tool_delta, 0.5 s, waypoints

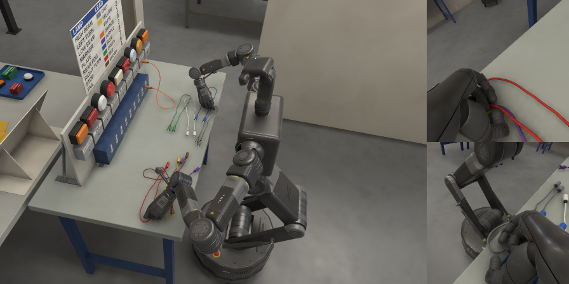R 104 1296 1488, 45 89 7, 15 0 -99, 12, tips 18 28 106, 17 66 108, 6 44 74, -10 41 66, -21 39 59. L -166 1305 775, -26 95 18, 57 0 82, 3, tips 18 -35 102, 19 -62 103, 6 -43 72, -10 -40 63, -21 -39 57. Base. Camera 1299, 6 73 68, 100 -8 0

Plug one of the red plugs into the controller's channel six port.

R500500500500500500499i500499500m500500500r500500500l500500500 L500500500500500500528t497522505i498488505m500500503r500500504l500500502 B500500500
